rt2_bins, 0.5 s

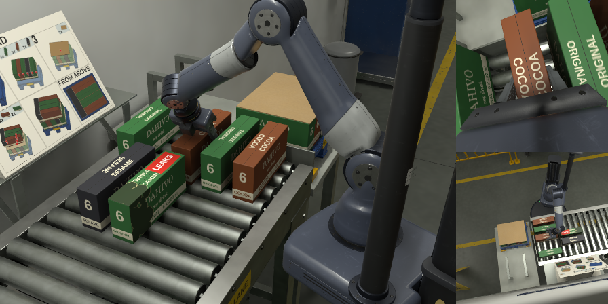R 575 32 958, 20 -54 -82, -94 -34 0, 58. Base. Camera -423 886 1699, 62 -59 -52, -69 -73 0

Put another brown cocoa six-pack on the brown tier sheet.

0 128 128 179 128 128 128 144 128 128 128
